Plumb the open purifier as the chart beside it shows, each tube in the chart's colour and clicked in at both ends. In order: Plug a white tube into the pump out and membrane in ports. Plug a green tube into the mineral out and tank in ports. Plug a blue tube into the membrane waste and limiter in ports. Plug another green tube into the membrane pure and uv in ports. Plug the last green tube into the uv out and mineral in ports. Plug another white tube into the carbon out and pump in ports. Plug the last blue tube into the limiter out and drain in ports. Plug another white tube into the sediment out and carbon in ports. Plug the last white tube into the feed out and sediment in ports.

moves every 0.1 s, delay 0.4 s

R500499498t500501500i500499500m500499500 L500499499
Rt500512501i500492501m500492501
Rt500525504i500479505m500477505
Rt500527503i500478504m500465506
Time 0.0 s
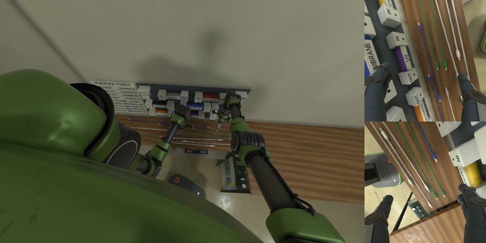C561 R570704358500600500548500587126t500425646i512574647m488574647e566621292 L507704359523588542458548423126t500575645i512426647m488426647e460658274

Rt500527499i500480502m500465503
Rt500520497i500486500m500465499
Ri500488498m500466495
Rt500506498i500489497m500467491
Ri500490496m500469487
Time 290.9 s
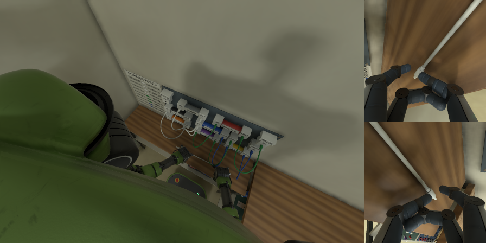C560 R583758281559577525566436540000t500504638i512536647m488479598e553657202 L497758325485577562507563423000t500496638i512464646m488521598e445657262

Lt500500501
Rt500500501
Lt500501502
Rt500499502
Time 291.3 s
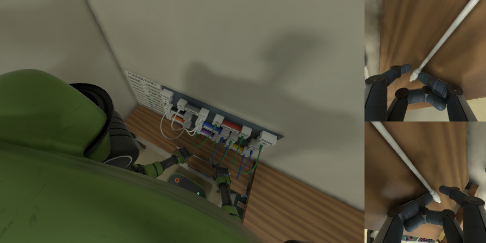C560 R583760282559577525567437540000t500506637i512536647m488480598e554657205 L497760325485577562507563423000t500494637i512464646m488520598e446657264

Rt500499501i500491500 Lt500502502
Ri500480501 Lt500503502
Rt500502498i500475497 Lt500504502
R501503500500500499500t500504496i500475495 Lt500505502
Rt500505494i500471488 Lt500505502
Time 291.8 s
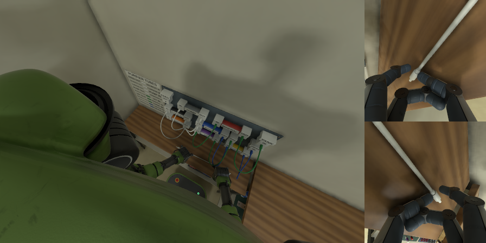C560 R583760282558577525567437540000t500506638i512534647m488480598e554657205 L497760325485577562508563423000t500494638i512464646m488520598e446657264

R500503499t500507494i500471487 Lt500505502
Rt500509493 Lt500505502
Rt500512491
Rt500514490 Lt500505503
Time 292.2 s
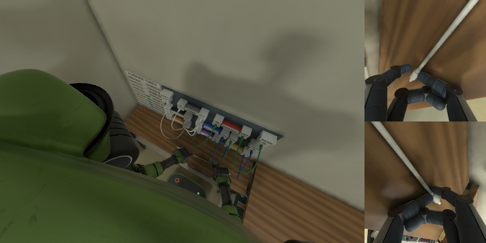C560 R583760282558577525567437540000t500506637i512520647m488480598e554657205 L497760325485577562507563423000t500495638i512464646m488520598e446657264

Rt500516489
Lt500505504
hold
hold
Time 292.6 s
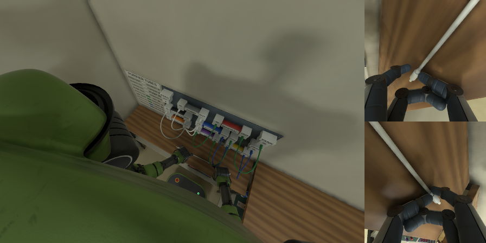C560 R583760282558578525567437540000t500506637i512519647m488479598e554657205 L497760325485577561507563423000t500495637i512464646m488520598e446657263

Lt500501501i500518500
Lt500499499i500524497
Lt500496497i500525497
Lt500494495i500524493
Lt500492494i500526491
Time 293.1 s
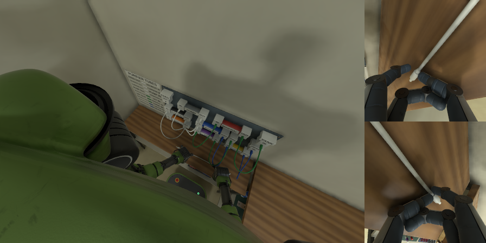C560 R583760282558578525567437540000t500506637i512519647m488480598e554657205 L497760325485577562508563423000t500495638i512464647m488520598e446657264

Lt500490493i500526490
Lt500488492
Lt500486490
Lt500484488
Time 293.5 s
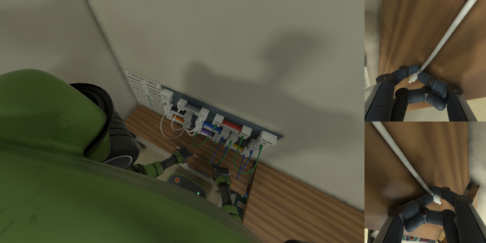C560 R583760282558578524567437540000t500506637i512519647m488480598e554657205 L497760325485577562507563423000t500495637i512480646m488520598e446657263

Lt500483487
hold
hold
R500495499 L499494499
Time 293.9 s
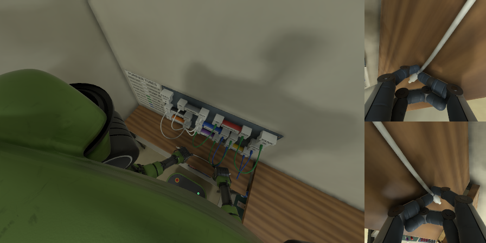C560 R583760282558578524567437540000t500506637i512519647m488480598e554657205 L497760325485577562508563423000t500494637i512481647m488520598e446657263

R499486498 L499485499
R498474497 L499474496
R495465494t500503498 L497465493
R490462487t500504497 L492465486500501500500
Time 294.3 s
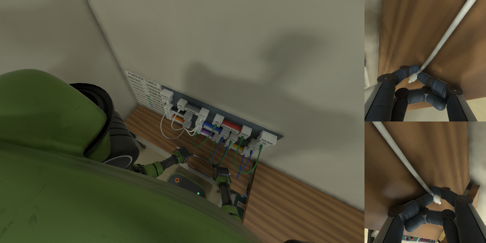C560 R583760282558578524567437540000t500506637i512519647m488480598e554657204 L497760325485578561508563423000t500494637i512480647m488520598e446657263

R484464480500498500500t500507496 L488469480500502500500
R475467474501495501500t500512493 L482480477500506500500
R467469472501491501500t500516490 L478491478500510501500
R459466475502485502500t500519488 L476501485500515501500
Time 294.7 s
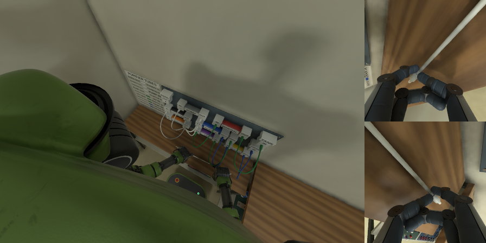C561 R581751280559577525566437540000t500504638i512517647m488479598e553656197 L496751323485577562507563423000t500494637i512480647m488520598e440655260

R453461480503481503500 L476506492500519501500
R450457488503478505500 L478509497499522501500
R448456495503477505500 L480510499499524501500
R447456504503476505500 L484510500499525501500
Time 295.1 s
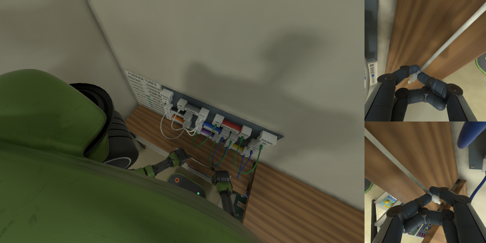C560 R574742273557577528565437543000t500504638i512517647m488479598e558652185 L491746317489577562502563422000t500494637i512480647m488520598e431652255

R447458512503476505500 L486509500498525501500
R447459520503477505500 L489507499498524500500
R447462527503478504500 L491505498498523500500
R447464531503479504500 L493503497498522500500
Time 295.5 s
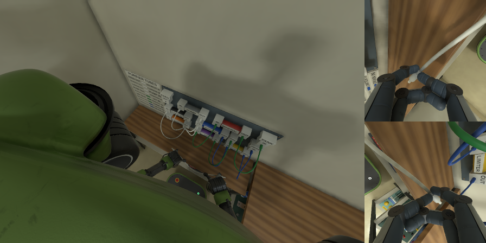C560 R558729270545578543556438555000t500506638i512518647m488480598e571648178 L485749316503578563483562424000t500494637i512480647m488520598e429650247

R449467532503481503500 L495501497498521500500
R455471530503483503500 L497500497498519499500
R462477525503486502500 L498500497498516499500
R475484517
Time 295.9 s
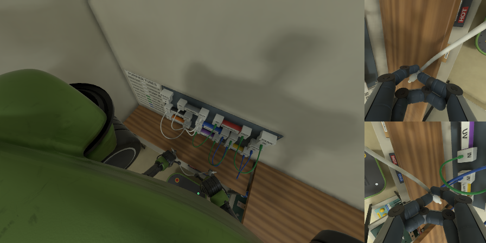C560 R541716276529578555544438565000t500506638i512518647m488480598e576650185 L482751316519579558464561429000t500494637i512480647m488520598e433648239

R486491509501495501500 L499500499499506500500
hold
R498499501
hold
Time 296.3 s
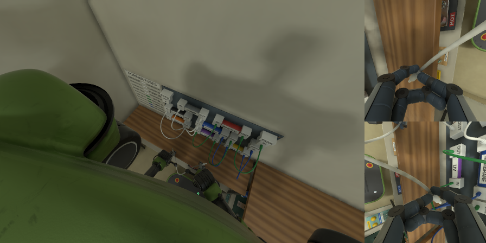C560 R527708285517577561533437570000t500506638i512518647m488480598e573653194 L481751315530580551451560436000t500494637i512480647m488520598e438648235

hold
hold
hold
B498503500
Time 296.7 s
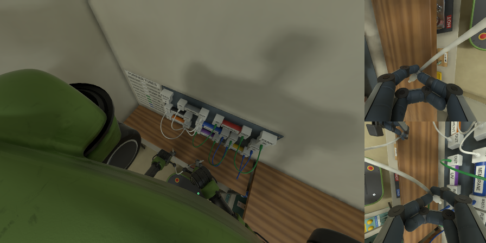C560 R525706287514577562531437571000t500506638i512518647m488480598e572653195 L481751315532581550449559438000t500494637i512480647m488520598e439648234

B492512500
B484524500
B475536501
B469545501
B467548501
B469546500
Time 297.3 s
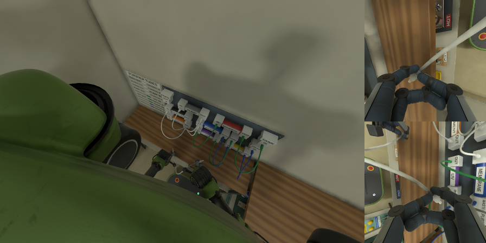C561 R523706287514577562532437571000t500506638i512518647m488480598e571653195 L479751315531581550448559438000t500494637i512480647m488520598e437648234

B473539500
B480529500
B490515500
hold
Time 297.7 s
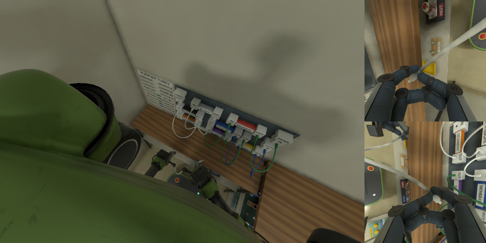C560 R526706287515577562531437571000t500506638i512518647m488480598e578653195 L483751315533580550449559438000t500494637i512480647m488520598e445648235

hold
hold
hold
hold
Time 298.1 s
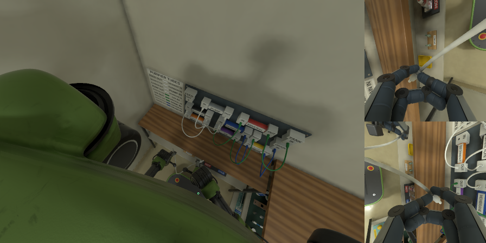C560 R527706287515577562531437571000t500506638i512518647m488480598e575653195 L483751315533580550449559438000t500494637i512480647m488520598e441648235

hold
hold
hold
hold
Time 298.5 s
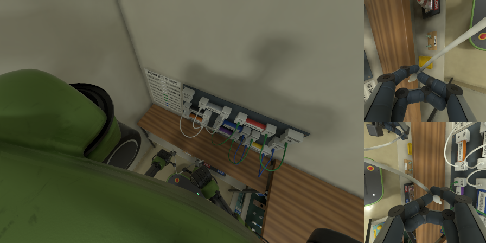C560 R524706287514577562532437571000t500506638i512518647m488480598e571653195 L480751315532581550449559438000t500494637i512480647m488520598e438648234

hold
hold
hold
hold
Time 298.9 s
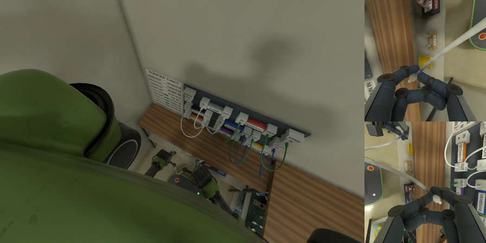C560 R525706287515577562531437571000t500506638i512518647m488480598e573653195 L481751315532580550449559438000t500494637i512480647m488520598e439648235

hold
hold
hold
hold
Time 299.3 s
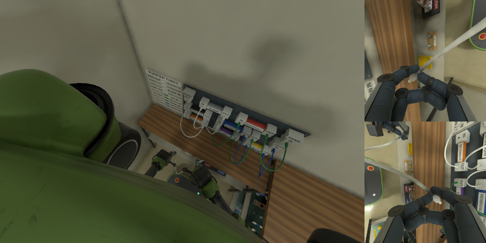C560 R525706287514577562531437571000t500506638i512518647m488480598e572653195 L481751315532581550449559438000t500494637i512480647m488520598e439648235

hold
hold
hold
hold
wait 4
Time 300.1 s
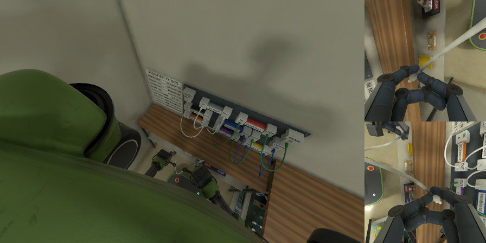C560 R525706287514577562531437571000t500506638i512518647m488480598e572653195 L481751315532581550449559438000t500494637i512480647m488520598e439648235

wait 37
R494497511501497500500 L504499508500503499500
R489493524502494501500 L509498517499506499500
R482489540503491501500 L515497529499509498500
R477486550503489502500 L519496537498512497500
R474484558503487502500 L520494543498514496500
R472481562504485502500 L520492546497515496500
R472479564504484502500 L518491547497516495500
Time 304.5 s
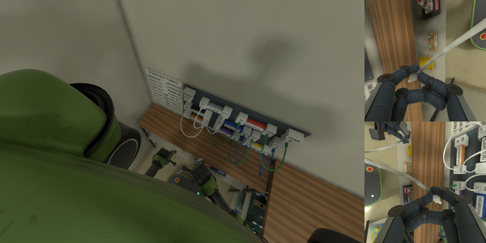C560 R522705293511576564528436571000t500506638i512518647m488480598e569655199 L483751319535580548446559440000t500494637i512480647m488520598e442650237

R473477564504483502500 L516489548498516494500
R474474565504483502500 L512487548498517494500
R476473565504483502500 L509484548498517493500
R480471565504483502500 L507482548498518493500
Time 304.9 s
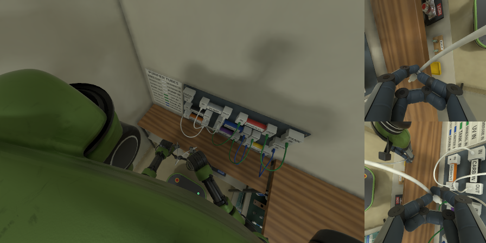C561 R512699313498574568517434573000t500506638i512518647m488480598e559658212 L490749333547580538440560448000t500494637i512480647m488520598e450654247

R483470565503483501500 L505480547498519492500
R488467565503482502500 L503477547498519492500
R492466565503482502500 L501475546498520491500
R497465564503482502500 L500474545498520491500
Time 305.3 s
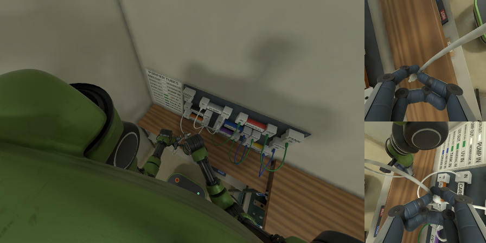C561 R505692331485571569507431572000t500506638i512518647m488480598e550657229 L493745346558577528436564457000t500494637i512480647m488520598e456657260

R500467562503483502500 L501474543499519492500
R504471556503486501500 L503477540499516493500
R507476550502489501500 L506481537500512495500
R510483539502493501500 L508487532500508496500
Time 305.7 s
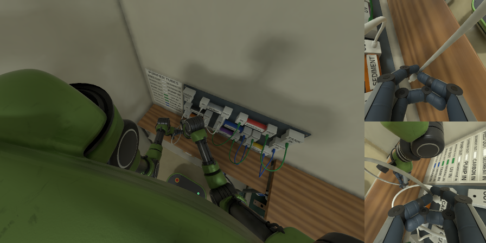C561 R502682352471569567494429571000t500506638i512518647m488480598e545652248 L495738361569571513434569469000t500494637i512480647m488520598e459658277

R510490529 L509491525
R509495517501498500500 L507495516
R505497508
L502498502
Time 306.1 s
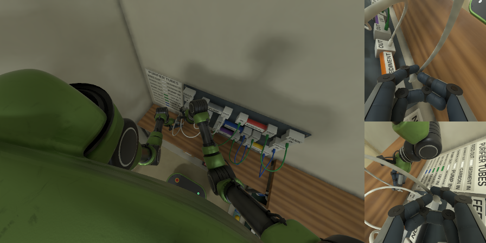C561 R503674368461567563486428568000t500506638i512518647m488480598e543645263 L496732372575567501435573479000t500494637i512480647m488520598e460655293

hold
hold
hold
hold
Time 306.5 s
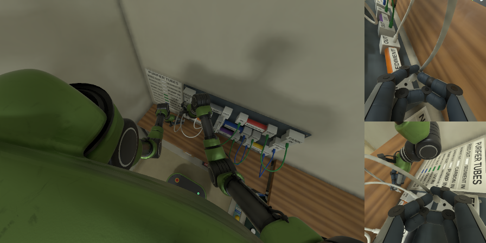C561 R505673373460566563484427567000t500506638i512518647m488480598e544643267 L498731377575566500436574480000t500494637i512480647m488520598e461654298

R501499498
R501499497 L501499498
hold
hold
R501499498
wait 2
